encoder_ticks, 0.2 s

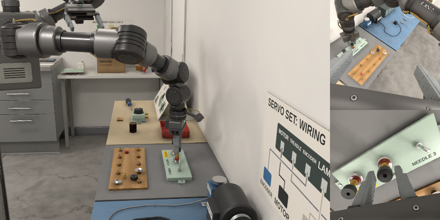R joints 92 34 -126 72 -58 12 -17, 594 -382 876, 0 0 -100, -54 -84 0, 34. L joints 113 11 -61 134 -64 -6 -32, 320 -107 1311, 16 -80 -58, -98 -20 0, 110. Torso joints 794. Camera 112 -1526 1389, 34 90 -28, 94 -35 1
3100,2437,619,2862,1390,2187,1854,34,3329,2175,1354,3574,1320,1980,1685,110,794

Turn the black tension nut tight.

3097,2437,619,2859,1392,2186,1535,34,3327,2174,1352,3577,1320,1977,1685,110,796
